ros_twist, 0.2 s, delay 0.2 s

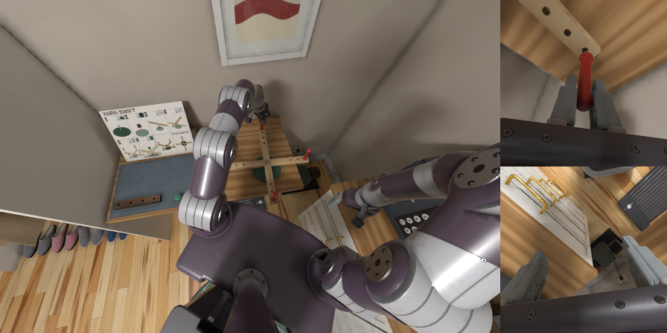R 326 -229 244, -1 1 -100, 0 100 1, 94. L 666 246 177, 25 -12 -96, 39 92 -1, 21. Base. Camera 37 28 879, 42 20 -88, 42 -91 -1

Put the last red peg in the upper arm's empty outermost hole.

right_twist: {linear: {x: 0.000, y: 0.000, z: 0.000}, angular: {x: 0.00, y: 0.00, z: 0.00}}
right_gripper: {position: 0.094}
left_twist: {linear: {x: -0.002, y: -0.002, z: -0.004}, angular: {x: 0.00, y: 0.00, z: 0.00}}
left_gripper: {position: 0.000}
cmd_vel: {linear: {x: 0.000, y: 0.000}, angular: {z: 0.00}}
